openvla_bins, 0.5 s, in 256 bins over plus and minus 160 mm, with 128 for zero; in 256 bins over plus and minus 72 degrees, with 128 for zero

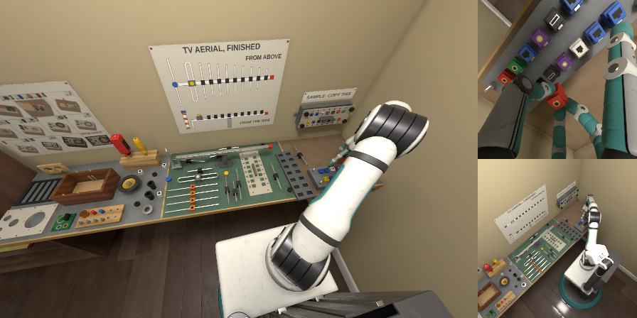R 572 -1 859, -1 64 76, 0 -76 64, 18, tips 0 -19 144, 100 -32 140, 7 15 144, -6 15 143, -89 -29 145. Base. Camera 758, 0 -64 -77

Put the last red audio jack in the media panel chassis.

149 145 135 128 120 118 29 128 128 128 128 128 128 130 128 129 127 128 129 128 128 128 128 128 128
